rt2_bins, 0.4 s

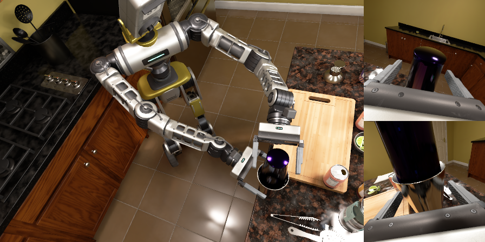R 717 158 119, 84 51 -17, 52 -86 0, 110. L 724 155 262, 79 -58 -19, -59 -81 0, 104. Camera 914 -52 952, -56 4 -83, 37 90 -21

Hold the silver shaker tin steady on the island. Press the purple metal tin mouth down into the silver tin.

0 94 108 131 128 128 128 0 105 146 131 128 127 128 0
